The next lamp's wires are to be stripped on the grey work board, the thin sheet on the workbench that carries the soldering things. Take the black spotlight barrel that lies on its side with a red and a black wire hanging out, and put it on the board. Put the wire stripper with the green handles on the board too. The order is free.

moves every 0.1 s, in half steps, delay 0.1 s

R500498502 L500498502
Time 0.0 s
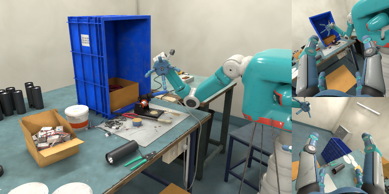C520 R518566505497506400402517504126t500427623i572500623m500572623r428500623e565618560 L610582393461507592583458538126t500573623i573500623m500427623r427500623e691610370

R500492502 L500492502
R502482502e502484502 L502480502e502482500
R502466502e505468503 L502466500e502464502
R502454502e503456504 L502454500e502454502
R500446502e497452505 L500446502e500450500
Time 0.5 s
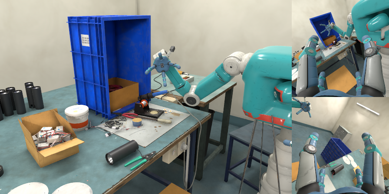C520 R518561505497506400402517504126t500427623i572500623m500572623r428500623e565614561 L610577393461507592583459538126t500573623i573500623m500427623r427500623e691606370

R500446500e497452505 L500444502e500450498
R500452500e501456504 L500452502e500452500
R502458500e504460501 L502460500e500458502
R500456502e502458502 L500458500e500458502
R500458502e502460502 L500458500e500458502
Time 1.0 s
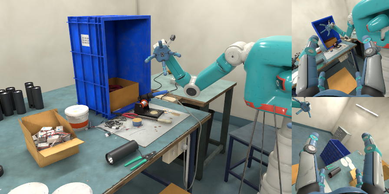C520 R518548505497506400402517504126t500427623i572500623m500572623r428500623e565602562 L610564393461507592583458538126t500573623i573500623m500427623r427500623e691592370

R500458500e503460504 L500456502e500456502
R502460500e505460503 L502458502e502458502
R502460502e504460501 L500460502e502458502
R500468502e508464501 L500468500e503462504
R500480500e508476501 L500480500e503474504
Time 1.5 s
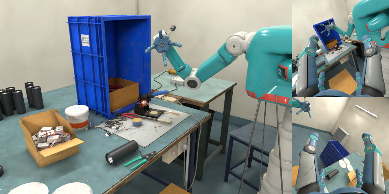C520 R518537505497506400402517504126t500427623i572500623m500572623r428500623e566590563 L610553393461507592583458538126t500573623i573500623m500427623r427500623e691581370

hold
hold
hold
hold
hold
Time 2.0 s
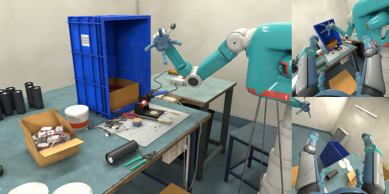C520 R518536505497506400402517504126t500427623i572500623m500572623r428500623e567587563 L610552393461507592583458538126t500573623i573500623m500427623r427500623e691577371

R485520482503508493500t500508500i492500500m500492500r508500500
R469544461506516487500t500512500i488500500m500488500r512500500
R461560448507522481500t500511500i489500500m500489500r511500500
R458568444508526478500t500508499i490500499m500490499r510500499
R456572443510526478500t500506500i490500500m500490500r510500500
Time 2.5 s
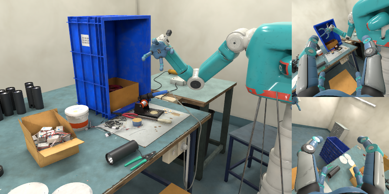C520 R511546496485511402406528517107t500440623i560500624m500560624r440500624e568590561 L610552393461507592583458538126t500573623i573500623m500427623r427500623e691577370

R456572443510526478500t500505500i496500500m500496500r504500500
R456574443508526478500t500506500i496500500m500496500r504500500
R456574445508528478500t500504501i486500500m500486500r514500500e502520463
R456574447510528478500t500498500i498500500m500498500r502500500e499520460
R458576446510526478500t500502500i495500500m500495500r505500500e494518456
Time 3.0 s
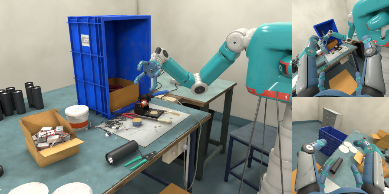C520 R498567480466525409420544542086t500448624i547500624m500547624r453500624e570595554 L610552393461507592583458538126t500573623i573500623m500427623r427500623e691577370

R458578446510526478500t500501499i505500499m500505499r495500499e494516452
R460576446510528478500e493516446
R463576448510528478500i504500500m500504500r496500500e494514442
R463578448510528478500e493512436
R463578448510528478500e492510430
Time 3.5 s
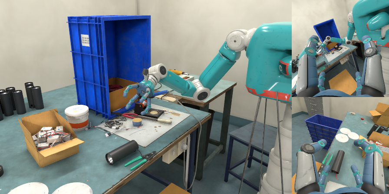C520 R486589466452541423444554563090t500448623i551500623m500551623r449500623e568599540 L610552393461507592583458538126t500573623i573500623m500427623r427500623e691577370

R463576450510528478500e492508428
R468570455509526480500e492502430
R473564460507522483500e493498436
R480550467505518485500
R486536476506514489500 L502498502
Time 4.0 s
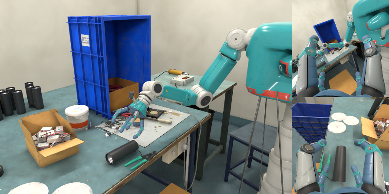C520 R476609453446557438472557577090t500448623i552500623m500552623r448500623e566601522 L610552393461507592583458538126t500573623i573500623m500427623r427500623e692577370

R492516489
hold
hold
hold
hold
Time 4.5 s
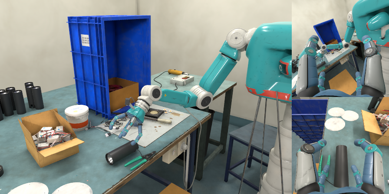C520 R475613451445560442477556580090t500448623i552500623m500552623r448500623e565600517 L610552393461507592583458538126t500573623i573500623m500427623r427500623e692577371

hold
hold
R503494504
hold
R500496502
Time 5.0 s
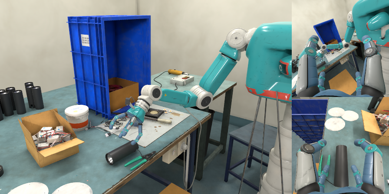C520 R475613451445560442477556580090t500448623i552500623m500552623r448500623e565600517 L610552393461507592583458538126t500573623i573500623m500427623r427500623e692577371

hold
hold
R479514483500502498500
R460532468
R465550472
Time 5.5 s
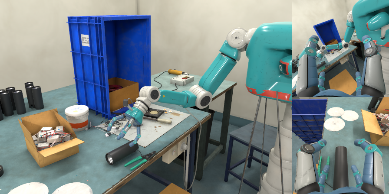C520 R472615448445560442478556580090t500448623i552500623m500552623r448500623e564599515 L610552393461507592583458538126t500573623i573500623m500427623r427500623e692577371

R482560487
R495554497
R500540500e507504491
R502522500
hold
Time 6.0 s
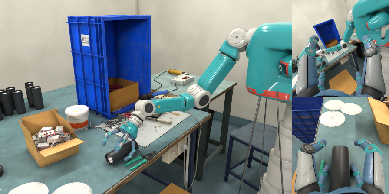C520 R468629445445561442478556580090t500448623i552500623m500552623r448500623e561597511 L610552393461507592583458538126t500573623i573500623m500427623r427500623e692577371

hold
hold
Rt500512500i491500500m500491500r509500500
Rt500526501i483500501m500483501r517500501
Rt500525500m500485501r515500501
